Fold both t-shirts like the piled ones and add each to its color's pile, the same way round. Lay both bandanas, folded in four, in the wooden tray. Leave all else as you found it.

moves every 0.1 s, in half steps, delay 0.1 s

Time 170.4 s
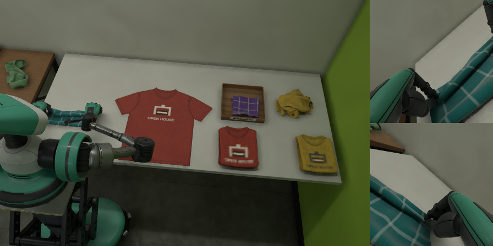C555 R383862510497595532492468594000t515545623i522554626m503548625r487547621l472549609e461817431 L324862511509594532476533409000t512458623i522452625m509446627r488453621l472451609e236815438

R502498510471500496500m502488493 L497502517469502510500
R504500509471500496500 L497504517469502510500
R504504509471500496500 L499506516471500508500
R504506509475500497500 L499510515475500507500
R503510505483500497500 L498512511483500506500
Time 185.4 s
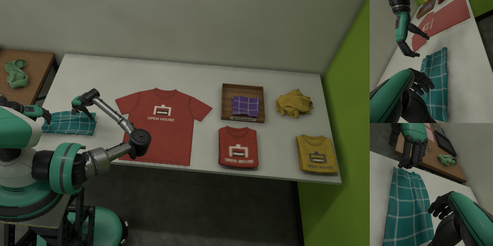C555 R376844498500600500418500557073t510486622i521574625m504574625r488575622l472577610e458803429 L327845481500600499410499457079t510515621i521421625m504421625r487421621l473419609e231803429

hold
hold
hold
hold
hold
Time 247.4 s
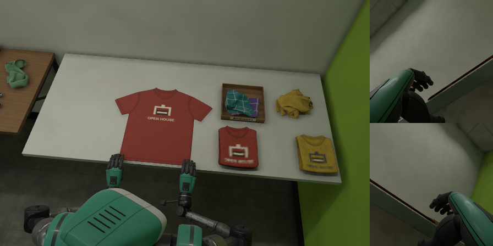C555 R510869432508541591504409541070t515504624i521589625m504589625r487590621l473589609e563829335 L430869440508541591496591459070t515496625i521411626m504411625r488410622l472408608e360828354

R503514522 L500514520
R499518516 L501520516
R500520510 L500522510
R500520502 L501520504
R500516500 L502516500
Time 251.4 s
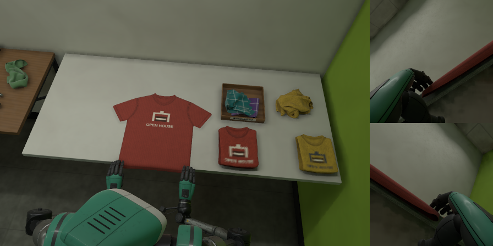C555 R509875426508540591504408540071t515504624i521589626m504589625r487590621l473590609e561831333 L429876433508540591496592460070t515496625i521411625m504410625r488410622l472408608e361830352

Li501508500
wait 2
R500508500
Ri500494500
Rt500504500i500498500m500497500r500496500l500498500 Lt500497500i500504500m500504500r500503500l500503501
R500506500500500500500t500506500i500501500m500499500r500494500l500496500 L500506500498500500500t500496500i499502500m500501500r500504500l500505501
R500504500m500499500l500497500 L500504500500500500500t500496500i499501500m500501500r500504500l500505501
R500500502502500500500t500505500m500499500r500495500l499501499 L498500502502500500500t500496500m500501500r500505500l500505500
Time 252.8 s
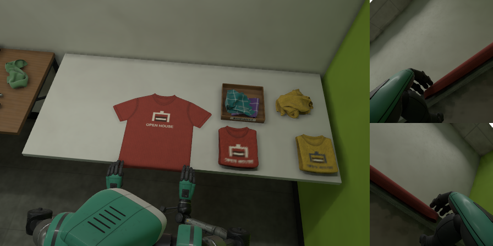C555 R509875426509537592503407537062t515514624i521592626m504590625r488585621l473584611e561832334 L429875433509537592497593463062t515488625i521411625m504410625r488420622l472419609e361831352

R500494500504500499500t500503500 L498494502504500499500t500496500r500505500l500504500
R500494500504500499500t500503500 L500494500504500499500t500497500r500506500l500504500
R500494500504500499500 L500494500506500499500t500497500r500506500l500504500
R500494500504500499500t500502500 L500494500t500497500r500499500l500504500
R500494500506500499500t500502500 L500494500504500499500t500496500l500504500
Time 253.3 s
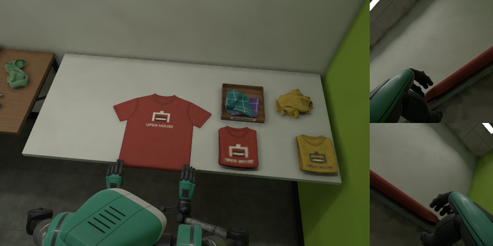C555 R509873426508534594503406534058t515518624i521592626m504591625r487585621l472590609e561832334 L429873434509534594497594466057t515483625i521411625m504410625r488429622l472425609e362831352

R500494500 L500494500504500501500l500505500
R500494500504500499500t500502500 L500494500506500501500t500496500l500505500
R500494500504500499500 L500494500t500496500l500505500
R500494500506500501500t500502500 L500494500504500499500l500506500
R500494500506500501500 L500494500504500499500t499496500l500506500
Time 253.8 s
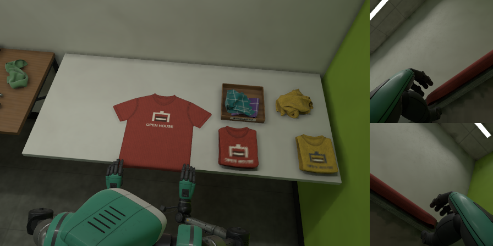C555 R509871427509530595503405530056t515521624i521592626m504591625r487585621l472590609e560832334 L429872434509530595497595470051t516477625i521411625m504410625r488425622l472432609e362831353

R500494500t500503499i500497500m500498500 L500494500506500499500t499496500l500506500
R500494500504500499500t501516496i500490500m500494499r500498500l500499500 L500494500506500499500t500496500l500506500
R500492500506500499500t499501500i500496500m500495500r500495500l500496500 L500494500506500499500t500496500l500506500
R500494498506500499500t499498501i500496500m500495500r500495500l500495500 L500492500504500499500t500496500l500506500
R500494498506500499500t499496502i500496500m500495501r500495500l500495500 L500492500504500499500t500496500l500506500
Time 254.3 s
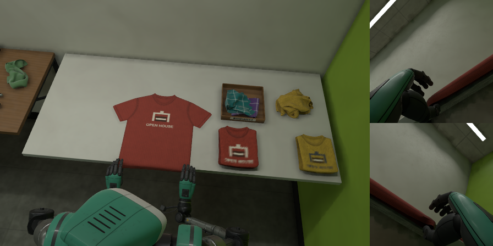C555 R509870427509526596503403526040t516531622i521585626m504586625r487583621l473588609e560832334 L429870434509526596498597474046t515472625i521411625m504410625r488425622l472442610e363831353

R500494500506500499500m500495500r500495500l500495500 L500494498506500501500t500497500l500506500
R500494500i500495500m500495500r500495500l500495500 L500494498506500501500t500496500l500505500
R500494500504500501500t500502500i500495500m500495500r500495500l500495500 L500496500506500499500t500496500
Rt500503500i500495500m500495500r500495500l500495500 L500496500t500496500
R500498500502500500500i500495500m500495500r500495500l500495500 Lt500496500
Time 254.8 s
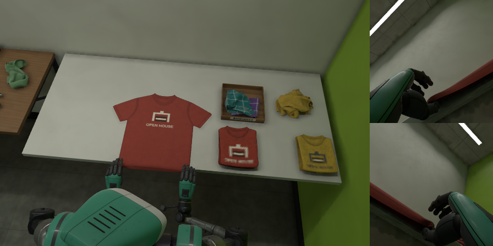C555 R509868427509522597502402522037t515527624i521579626m504578625r487575621l473580609e559832335 L429868434509521597498598479040t515466625i521411625m504410625r488425622l472450610e363832353

R500500500t500503500i500494500m500495500r500495500l500495500 Lt500496500
Rt500503500i500494500m500495500r500495500l500495500 Lt500496500
Rt500503500i500494500m500495500r500495500l500495500 Lt500496500
Rt500503500i500494500m500495500r500495500l500495500 Lt500496500
Rt500504500i500494500m500495500r500495500l500495500 Lt500494500
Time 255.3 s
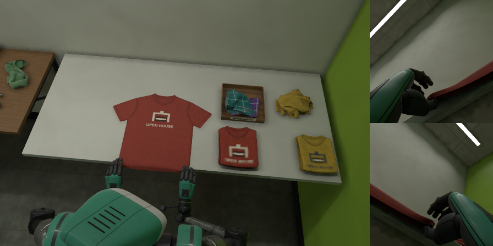C555 R509868427509521597502402521024t515531624i521570626m504570625r487567621l472571609e559833335 L429868434509521597498598479034t515460625i521411625m504410625r488425622l472451610e363832353

Rt500504500i500494500m500495500r500495500l500495500
Rt500504500i500494500m500495500r500495500l500495500
Rt500504500i500494500m500495500r500495500l500495500 Lt500496498i500505500m500503500r500494500l497488502
Rt500504500i500494500m500495500r500495500l500495500 Lt501486494i500511500m500507500l500466500
Rt500504500i500494500m500495500r500495500l500495500 Lt499499500i500503500m500503500r500506500l498484501
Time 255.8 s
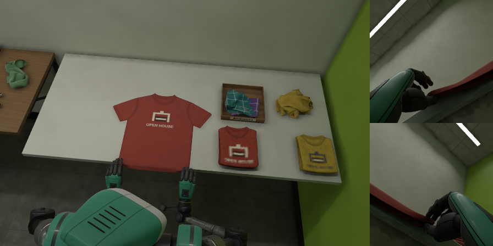C555 R509868427509521597502402521010t515537625i521561626m504562625r487559622l472563609e559833335 L429868434509521597498598479026t516453624i521413625m504411625r488424622l471448610e363832353

Rt500505500i500493500m500495500r500495500l500495500 Lt499504502i500505500m500505500r500506500l503515497
Rt500506500i500493499m500495500r500495500l500495500 Lt499506503i500505500m500505500r500506499l501507499
Rt500507500i500492499m500495500r500495500l500495500 Li500505500r500506499l503490498
Rt500508499i500492498m500495500r500495500l500495500 Li500505500m500505500l502488499
Rt500503498i499496499m500494499r500495500l500495500 Li500505500m500505500r500504500l502501499
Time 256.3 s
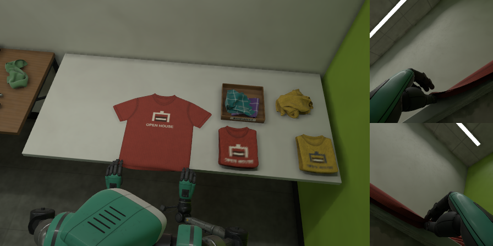C555 R509868427509521597502402521000t515539626i522554626m504555626r487551622l472555609e559833335 L429868434509521597498598479016t515453625i521423625m504419625r488429621l471435610e363832353

Ri499497499m500493499l501495500 Li500505500m500505500r500504500
Rm500493499 Li500505500m500505500r500504500l500506500
Rt502521494i499492497m500499498 Li500505500m500505500r500504500l500506500
Rt504537486i498485493m501496495 Li500505500m500505500r500504500l500506500
Rt507549475i498478488m501492493 Li501505500m500505500r500504500l500506500
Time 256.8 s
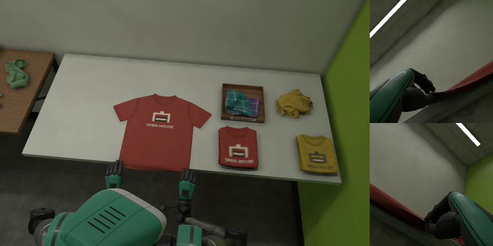C555 R509868426509521597502402521000t514537626i521551626m504551626r487547622l473549609e559833335 L429868434509521597498598479008t515452624i521431625m504427625r488436621l472438610e363832353

Rm501490494 Li501505500m500505500r500504500l500506500
Li500505500m500505500r500504500l500506500
Li500505500m500505500r500504500l500506500
Rt506543476 Li500505500m500505500r500504500l500506500
Li500506500m500505500r500504500
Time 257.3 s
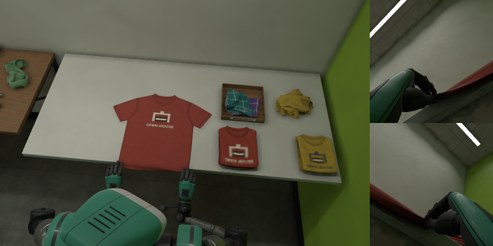C555 R509868427509521597502402521000t514543625i521555627m504554625r487547622l473549609e559833335 L429868434509521597498598479002t515453625i521438626m504435625r488443621l472447610e363832353

Li500506500m500505500r500504500
Ri497473487 Li500507499m500506499r500504500
Li500508499m500506499r500504500
Li499509499m500506500r500505500
Li499509499m500506500r500504500
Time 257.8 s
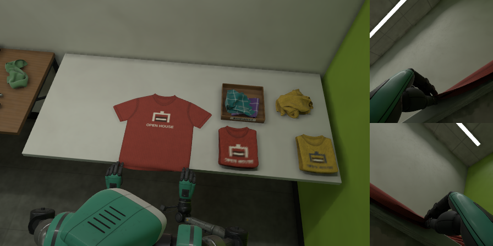C555 R509868427509521597502402521000t515543625i522555627m504554625r487547622l473549609e559833335 L429868434509521597498598479000t515457626i522443627m504442626r488449621l472451610e363832353

Li499505498m500506499
Lm500507499
Lm500507499
Lm500508499
Lt502480494i499510497m501506497
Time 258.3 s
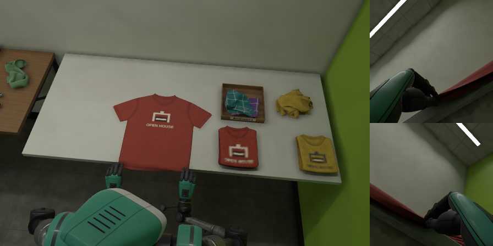C555 R509868427509521597502402521000t515543625i522555627m505554625r487547622l473549609e559833335 L429868434509521597498598479000t514459626i521445626m504447627r488453621l472451610e363832353

Lt504465485i499518493m501509494
Lt507453474i498525488m502513491
hold
hold
hold
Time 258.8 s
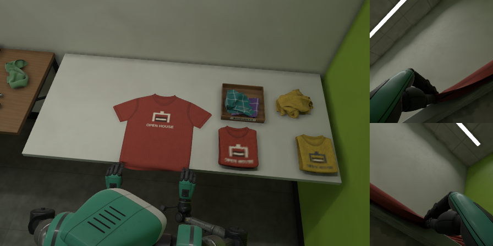C555 R509868427509521597502402521000t515543625i522555627m505554625r487547622l473549609e559833335 L429868434509521597498598479000t515454625i523446627m507445627r488453621l472451610e363832353

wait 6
Rm500487494
hold
hold
Rt506543476
hold
hold
Ri496472487
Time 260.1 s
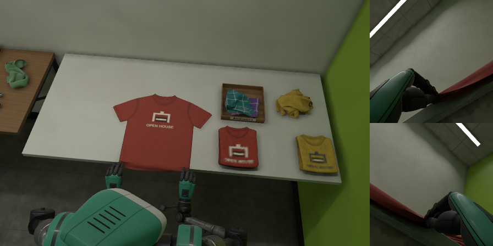C555 R509868427509521597502402521000t515544625i522555627m502553625r487547622l473549609e559833335 L429868434509521597498598479000t515454625i523445627m507445627r488453621l472451610e363832353

R500498500
R500488500498500500500 L500488502498500500500
R500472500496500501500 L500472502496500501500
R500450502494500501500 L498448500494500501500
R500432502492500502500 L500432500490500502500e462462502
R501422504488500502500e540460496 L499422504488500500500e460456502
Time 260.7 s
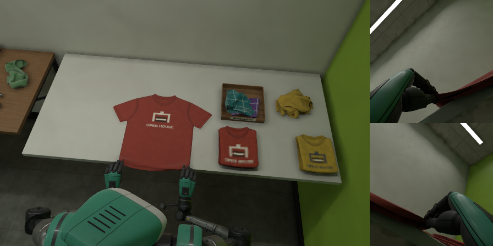C555 R509861427509524597502403524000t515545625i522555627m502553625r487547622l473549609e562830334 L429861434509524597498597476000t515454625i523445627m507445627r488453621l472451610e360829353

R500422508484500501500e538456498 L500422508486500501500e462456502
R500422512482500502500 L498422511484500501500
R499422515482500502500 L499422515482500502500
R499422515482498502500 L499422516480502502500
R499422516480498502500 L499420516480502502500
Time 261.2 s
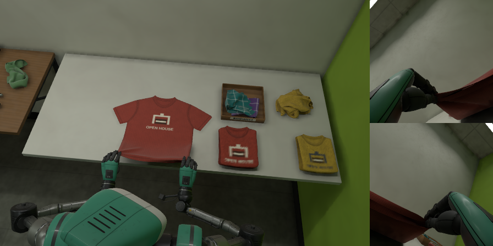C555 R509842429509538592504408538000t515545625i522555627m502553625r487547622l473549609e571820333 L429842437508538592497592462000t515454625i523445627m507445627r488453621l472451610e351818353

R499420516480500502500 L499420515480500502500
R497422515480500502500e515460513 L499422515480500502500e481456508
R497422513480500502500 L497422513482500502500e484456510
R498420509482500502500 L496420511484500501500e486458509
R497422505484500503500 L497422505484500501500e489462508
